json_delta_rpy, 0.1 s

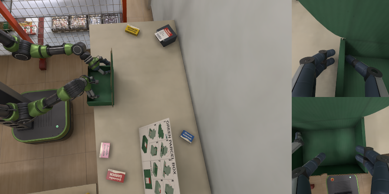R 598 -71 916, 37 -2 -93, -6 -100 0, 71, tips 0 -44 146, 12 44 147, -12 44 147. L 687 102 843, 75 -5 -66, -6 -100 0, 25, tips 0 21 145, 12 -20 147, -12 -21 147. Base. Camera 749 -535 2103, 12 30 -95, 99 -14 8

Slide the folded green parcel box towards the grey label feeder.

{"right": {"grip": 0.60}, "left": {"position": {"x": 0.3, "y": 0.2, "z": -0.4}, "grip": 0.21}}
